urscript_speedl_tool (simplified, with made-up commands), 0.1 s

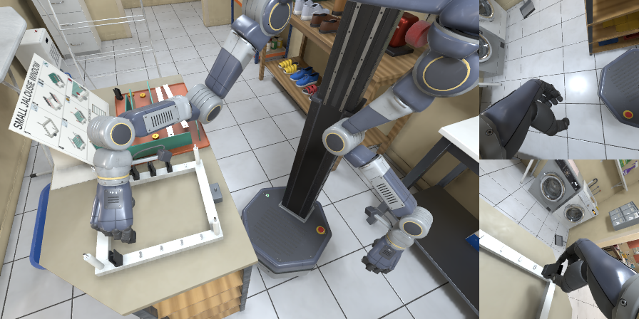R -257 543 235, -22 97 -4, 22 1 -98, 8, tips 15 30 124, 15 62 125, 7 45 63, -10 43 56, -22 42 51. L 468 841 290, 26 91 33, 56 -42 71, 38, tips 15 -20 124, 21 -73 125, 4 -74 125, -12 -74 122, -28 -76 110. Base. Camera 1547, 1 77 64, 100 -1 0

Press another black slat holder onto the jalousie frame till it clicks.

right: speedl(in_tool([0.028, 0.042, 0.139, -0.02, 0.02, -0.12]), a=5)
right: rq_move(255)
right: set_thumb([0.017, 0.006, -0.010])
right: set_index([0.000, 0.000, 0.000])
right: set_middle([0.000, 0.000, 0.000])
right: set_ring([0.000, 0.000, 0.000])
right: set_little([0.000, 0.000, 0.000])
left: speedl(in_tool([-0.003, -0.002, 0.001, 0.00, 0.00, 0.00]), a=5)
left: rq_move(153)
left: set_thumb([0.000, 0.000, 0.000])
left: set_index([0.000, 0.000, 0.000])
left: set_middle([0.000, 0.000, 0.000])
left: set_ring([0.000, 0.000, 0.000])
left: set_little([0.000, 0.000, 0.000])
set_base([0.000, 0.000, 0.00])
